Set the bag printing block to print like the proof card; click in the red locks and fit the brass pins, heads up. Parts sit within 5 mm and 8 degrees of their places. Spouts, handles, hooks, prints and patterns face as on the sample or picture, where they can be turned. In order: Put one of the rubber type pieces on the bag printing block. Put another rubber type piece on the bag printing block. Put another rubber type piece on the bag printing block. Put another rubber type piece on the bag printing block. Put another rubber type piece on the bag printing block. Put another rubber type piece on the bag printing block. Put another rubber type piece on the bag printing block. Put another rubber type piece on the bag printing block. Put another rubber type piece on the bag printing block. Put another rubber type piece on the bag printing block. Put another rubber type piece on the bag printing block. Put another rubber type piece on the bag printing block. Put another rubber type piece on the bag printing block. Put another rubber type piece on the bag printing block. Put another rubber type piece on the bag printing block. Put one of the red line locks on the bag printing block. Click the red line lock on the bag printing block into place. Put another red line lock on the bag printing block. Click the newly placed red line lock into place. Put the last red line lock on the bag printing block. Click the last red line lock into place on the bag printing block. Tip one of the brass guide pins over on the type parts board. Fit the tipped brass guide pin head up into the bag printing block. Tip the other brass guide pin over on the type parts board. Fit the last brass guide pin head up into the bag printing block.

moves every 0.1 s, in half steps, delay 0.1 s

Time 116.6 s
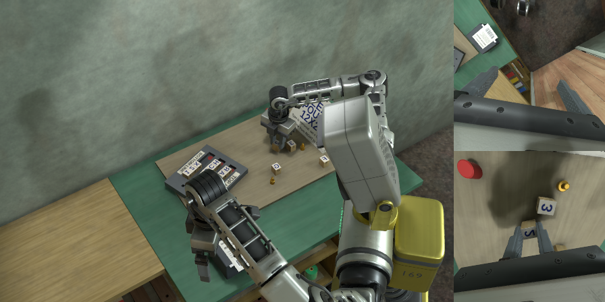C548 R530853578500600500580500441025e601786574 L484754408500600500478500403110e529727359

R448464486500418500500
R437484486500414500500
R432496488500414500500
R431500490499414502500
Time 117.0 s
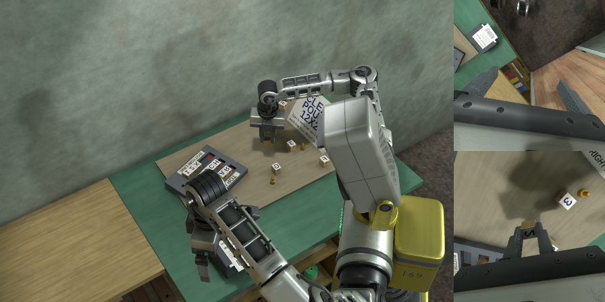C548 R518846575501600500600499502025e587781576 L484754408500600500478500403110e529727359

R430500492499412502500e428476493
R430500492499412502500
R429498494502414501500
R431502494502414501500
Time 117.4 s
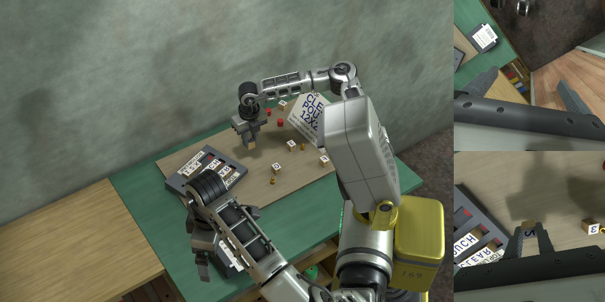C548 R503846574500600500579500561025e572777573 L484754408500600500478500403110e529727359

R432500492500412500500
R431500490500412500500
R432500488499412502500
R433500484499412502500
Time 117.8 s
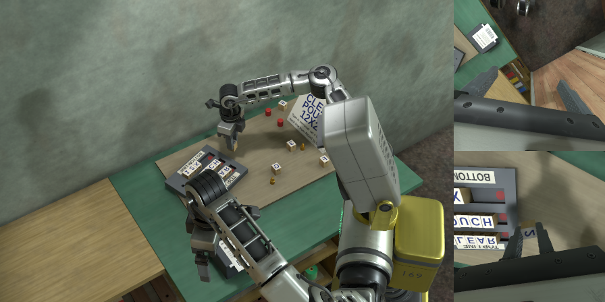C548 R488846572501600500527500596025e557777568 L484754408500600500478500403110e529727359

R435500481500412500500
R435500474502412501500
R440500468499412502500e444500461
R445500465499416502500e449500460
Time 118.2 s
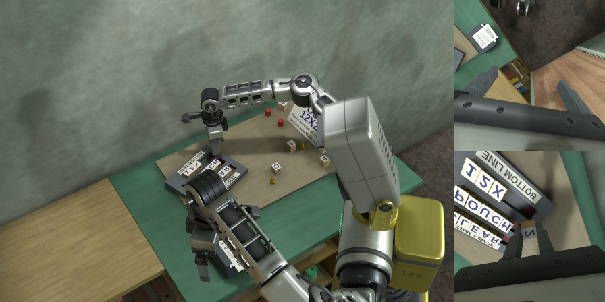C548 R476846568501600500471500596025e547779563 L484754408500600500478500403110e529727359

R458504470500428500500e458508466
R473512476500444500500
R486516486500468500500
R496512494500488500500
